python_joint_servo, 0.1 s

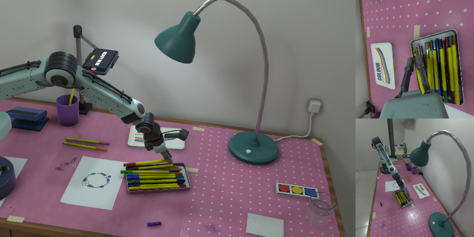R joints 5 60 25 85 -2 17 -12, 502 172 59, 30 41 -86, 35 -89 -30, 6. Camera 615 -853 879, -8 83 -55, 99 14 7
arm.servo_j([0.081, 1.042, 0.432, 1.478, -0.027, 0.298, -0.210])
arm.gripper.move(0.006)

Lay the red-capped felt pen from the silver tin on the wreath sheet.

arm.servo_j([0.089, 0.912, 0.400, 1.731, -0.048, 0.174, -0.332])
arm.gripper.move(0.000)
